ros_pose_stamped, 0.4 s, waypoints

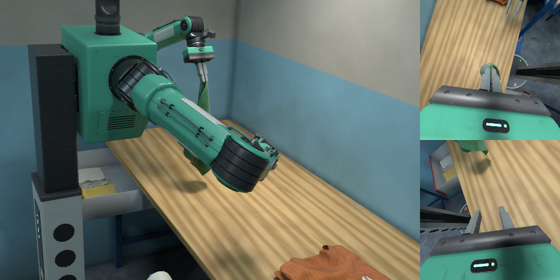R 397 -246 1005, 5 68 -73, 94 -27 -19, 42. L 455 125 1240, 4 -50 -87, -100 -8 1, 3. Base. Camera -367 -1408 1696, 46 81 -37, 88 -47 6
right_pose: {position: {x: 0.3974, y: -0.2460, z: 1.0052}, orientation: {x: -0.765, y: -0.531, z: -0.229, w: 0.285}}
right_gripper: {position: 0.0423}
left_pose: {position: {x: 0.4549, y: 0.1247, z: 1.2397}, orientation: {x: 0.712, y: -0.654, z: 0.188, w: 0.176}}
left_gripper: {position: 0.0027}
base: {forward: 0.0000, left: 0.0000, turn_left: 0.000}

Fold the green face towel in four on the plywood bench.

right_pose: {position: {x: 0.3983, y: -0.2205, z: 1.0020}, orientation: {x: -0.738, y: -0.504, z: -0.331, w: 0.302}}
left_pose: {position: {x: 0.4639, y: 0.1204, z: 1.2402}, orientation: {x: 0.784, y: -0.565, z: 0.208, w: 0.150}}
left_gripper: {position: 0.0005}
base: {forward: -0.0001, left: 0.0000, turn_left: 0.000}
